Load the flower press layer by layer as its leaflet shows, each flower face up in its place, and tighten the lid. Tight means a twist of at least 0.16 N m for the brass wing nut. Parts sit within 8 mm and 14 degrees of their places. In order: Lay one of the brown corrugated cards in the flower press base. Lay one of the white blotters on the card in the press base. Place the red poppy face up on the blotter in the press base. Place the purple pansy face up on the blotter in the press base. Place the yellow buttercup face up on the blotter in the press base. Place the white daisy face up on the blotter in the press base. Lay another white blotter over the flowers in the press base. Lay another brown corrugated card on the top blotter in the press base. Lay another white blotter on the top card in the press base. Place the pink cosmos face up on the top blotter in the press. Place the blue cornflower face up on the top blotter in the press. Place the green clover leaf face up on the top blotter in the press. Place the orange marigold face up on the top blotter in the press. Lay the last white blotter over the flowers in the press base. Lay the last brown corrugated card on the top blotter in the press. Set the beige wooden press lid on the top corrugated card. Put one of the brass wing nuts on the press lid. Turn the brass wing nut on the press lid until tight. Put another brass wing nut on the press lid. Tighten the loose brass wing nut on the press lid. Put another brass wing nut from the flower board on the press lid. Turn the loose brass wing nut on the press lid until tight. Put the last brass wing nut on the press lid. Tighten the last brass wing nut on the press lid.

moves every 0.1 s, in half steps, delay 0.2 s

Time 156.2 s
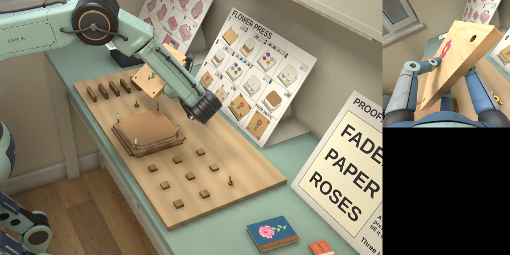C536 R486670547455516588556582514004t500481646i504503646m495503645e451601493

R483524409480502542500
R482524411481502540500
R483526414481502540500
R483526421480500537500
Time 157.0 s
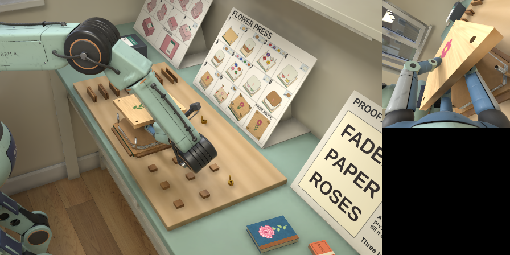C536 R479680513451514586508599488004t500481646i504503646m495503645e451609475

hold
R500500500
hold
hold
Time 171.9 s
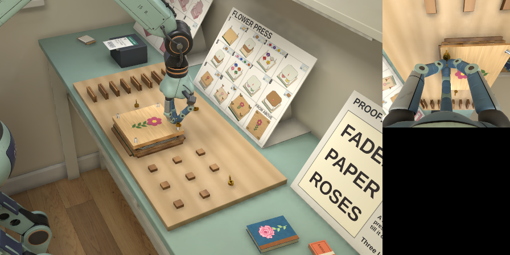C536 R496684517500600502400500506000t500493647i508505647m494504646e431565505

R500502500
hold
hold
hold
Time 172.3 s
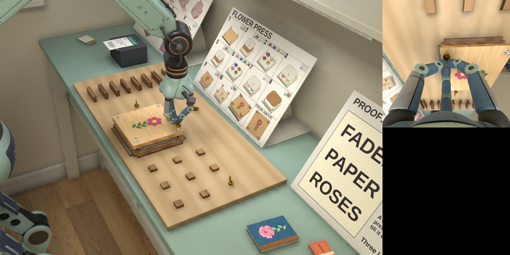C536 R496684516500600502400500506000t500493647i508505647m494504646e431565505

R500506500497500501500
R502512501495506502500
R505508503497528501500
R508502502500554500500i494495496
R512500499500582500500
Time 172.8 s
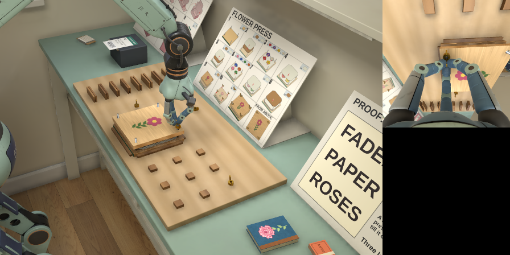C536 R496686516499600500401499510000t500493647i508505647m494504646e432567506

R516500500499600502500i492494495m503498498
R518500496499608502500t500506497i492493495m504497497
R515500492500610500500m506495496
R512500490500612500500
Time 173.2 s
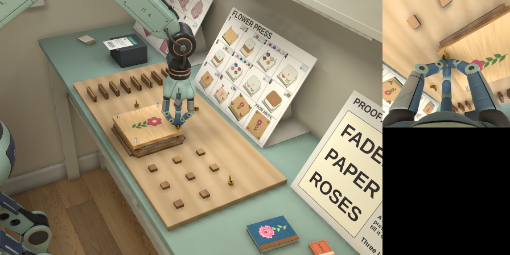C536 R499686517499600500426499567000t500493647i508506647m494505646e434568505

R511500488500610500500
R509500487499610502500m505496497
R506500485499608502500
R502500483500610500500
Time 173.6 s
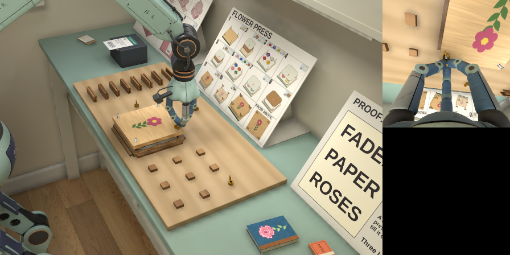C536 R501686515500600501500499600000t500493647i508506647m494505646e435569504

R498500483500610500500
R495500484499610502500
R492500485499610502500
R490500488500610500500
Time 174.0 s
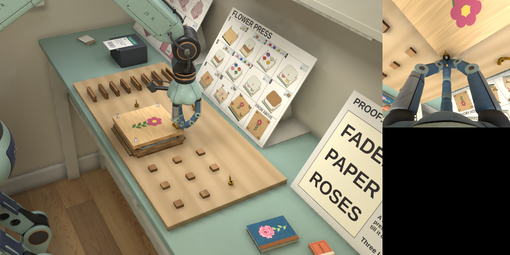C536 R502686511501600501573499568000t500493647i508506647m494505646e434568502

R487500491500608500500
R486500492499608502500
R484500496499610502500
R483500498500610500500
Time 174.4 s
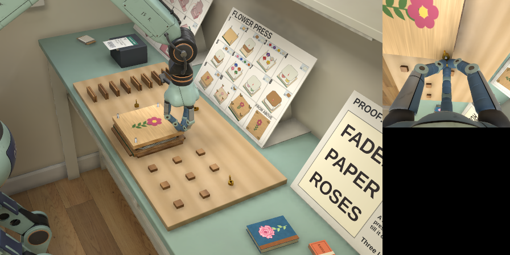C536 R499686509501600500600499492000t500493647i508505647m495505646e433567502

R483500502500608500500
R484500505499608502500
R486500509499610502500
R489500512500610500500
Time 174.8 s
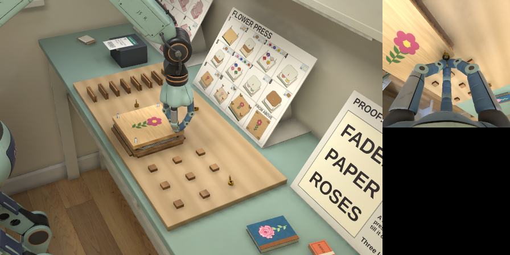C536 R496686509501600499561499421000t500493647i508505647m495505646e432565502

R491500513500610500500
R494500515500610500500
R498500517500610500500
R500500516500610500500
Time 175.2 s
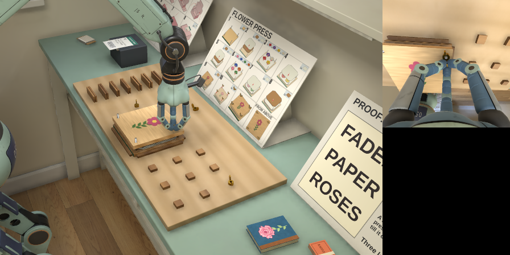C536 R494686511500600499484499401000t500493647i508505647m495505646e431564504

R503500515500608500500t500504498i493495496m504497497
R507500513500590500500t500501499i498498499m501499499
R506500510500570500500t500499500i501501500m499501500
R504500505500540500500t500497500i503501500m497501500
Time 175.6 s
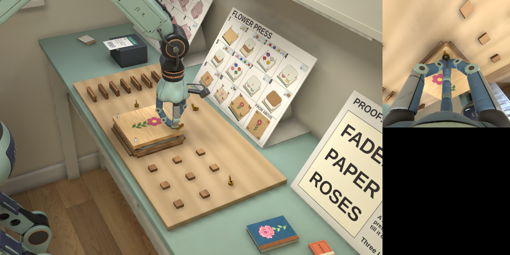C536 R494686514500600499418499443000t500493647i508506647m494505646e431565505

R504500502500514500500t500495500i504502500m496502500
Rt500490500i508503499m492504500
R500502500i508503499m493503501
Ri504501500m494502501
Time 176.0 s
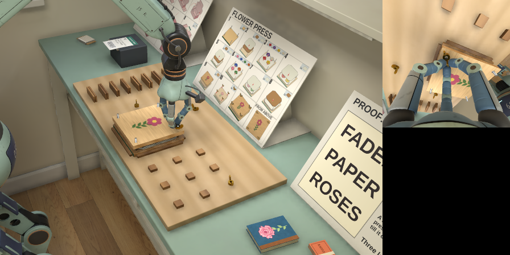C536 R495686515500600499406499465008t500489647i512508647m491506646e431565505

Ri501500500
R500496500i499499500
R500490500500496500500
R497484496500472500500i499499500
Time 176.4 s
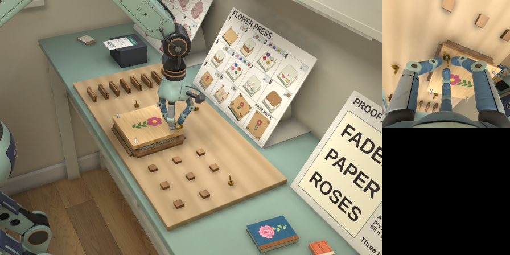C536 R495686515500600499406499465020t500482647i517510647m485509647e431565505

R495480493502444501500
R495480488502418501500
R496486486500402500500
R500492487500394500500
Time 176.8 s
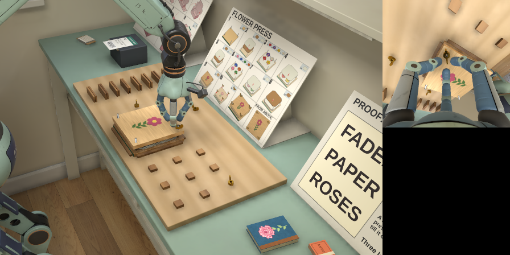C536 R494682514499600500421499439020t500482647i516509646m485509647e429563504

R503496486502390501500
R505500487502390501500
R508500489500392500500
R510500490500390500500
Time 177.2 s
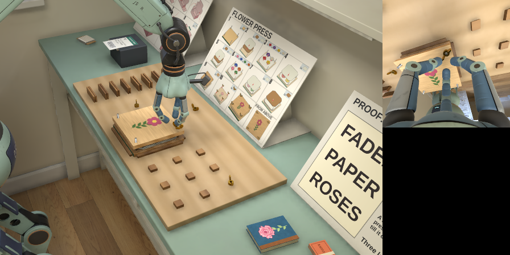C536 R494681511499600499489499401020t500482647i516509646m485509647e429562503

R511500492502390501500
R514500496503390499500
R513500500503392499500
R512502502500392500500
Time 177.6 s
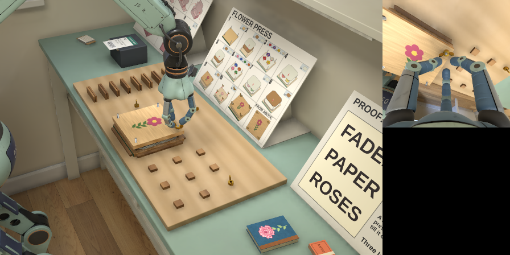C536 R497681509499600499565500424020t500482647i516509646m485509647e430563502

R512502504500390500500
R511500506500390500500
R510498507501392498500
R506500510503392499500
